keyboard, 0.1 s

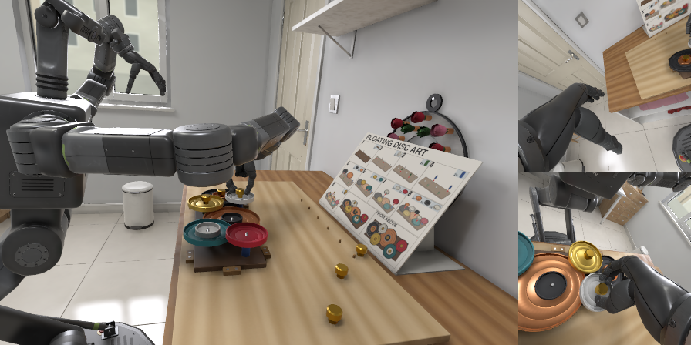R -36 269 760, 0 100 1, -90 -1 44, 29, tips 15 25 125, 24 70 125, 7 69 126, -10 40 66, -21 39 60. L -413 25 1062, 0 100 0, -89 0 -46, 96, tips 15 12 123, 21 -106 124, 4 -106 125, -13 -107 122, -28 -104 102. Base. Camera 372, 2 27 96, 100 -7 0

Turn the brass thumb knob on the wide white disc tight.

R> q11
